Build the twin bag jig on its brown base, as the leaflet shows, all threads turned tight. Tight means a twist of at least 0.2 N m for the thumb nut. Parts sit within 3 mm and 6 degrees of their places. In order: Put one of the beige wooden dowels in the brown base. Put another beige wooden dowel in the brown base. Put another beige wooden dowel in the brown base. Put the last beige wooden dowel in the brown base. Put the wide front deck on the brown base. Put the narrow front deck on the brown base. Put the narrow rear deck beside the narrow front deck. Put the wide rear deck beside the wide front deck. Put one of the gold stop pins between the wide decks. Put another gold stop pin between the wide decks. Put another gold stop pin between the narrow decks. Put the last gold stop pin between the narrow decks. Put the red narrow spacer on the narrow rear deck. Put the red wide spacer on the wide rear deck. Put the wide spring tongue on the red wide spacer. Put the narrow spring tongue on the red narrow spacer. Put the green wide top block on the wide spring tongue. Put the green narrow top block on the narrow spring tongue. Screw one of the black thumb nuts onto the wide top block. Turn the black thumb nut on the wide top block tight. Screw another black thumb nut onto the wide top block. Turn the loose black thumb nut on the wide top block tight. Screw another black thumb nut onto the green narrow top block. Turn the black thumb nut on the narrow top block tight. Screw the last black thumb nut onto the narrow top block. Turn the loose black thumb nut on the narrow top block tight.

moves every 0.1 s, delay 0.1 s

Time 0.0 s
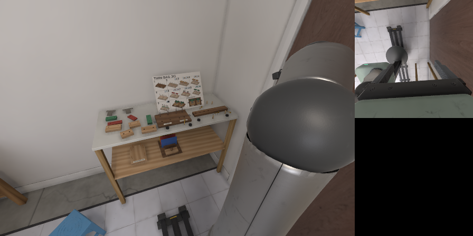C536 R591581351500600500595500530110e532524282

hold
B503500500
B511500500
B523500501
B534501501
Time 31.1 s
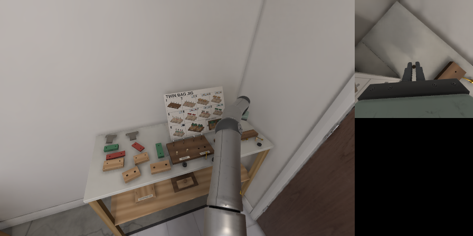C536 R599654450515591539593500464009e545584354

R458495472499483500500e471452482
R456500470499483500500
R456500470499483500500
R456500469499483500500
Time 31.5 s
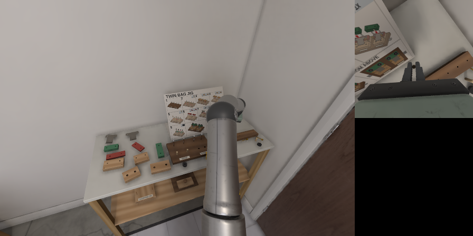C536 R582653439506591541599500487009e534563345

R457501469499483501500
R458500468499483501500
R459500468499483500500
R458500467499484500500
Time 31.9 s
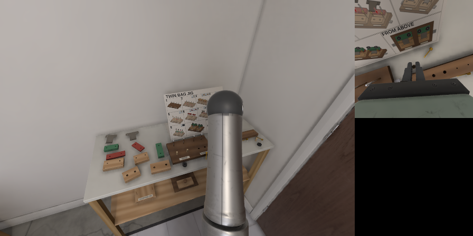C536 R560653423494591540599500516009e532550333

R458500467499484501500e495479477
R459500466500484501500e495481477
R460501466500484500500
R462501465499484500500
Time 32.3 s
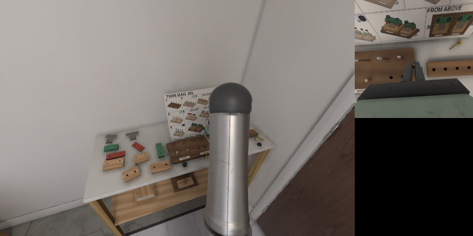C536 R544653409485591538593499537009e530541323

R464501467499485500500
R474502475500489501500
R485503485500494501500
R494503494499497500500
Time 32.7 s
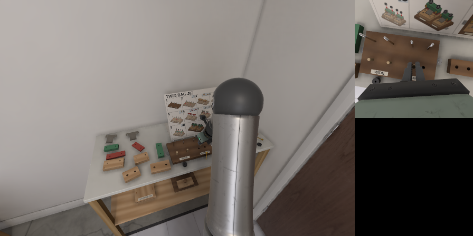C536 R532654398478591535585500553009e530536316

R497501499
hold
hold
hold
R500502500
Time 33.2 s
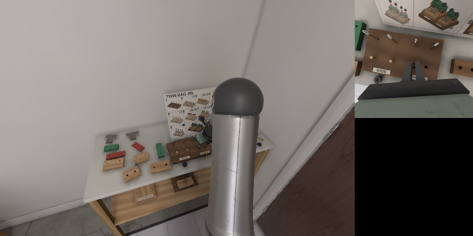C536 R531654398479592534585500553009e529536316

R500503500
R500504500
R500505500
R500506500
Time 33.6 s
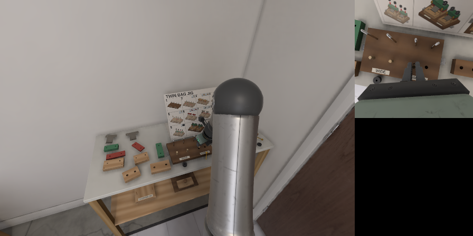C536 R531656398479592534585500553009e530537317

R500505500
R500505501
R501505501
R501505500
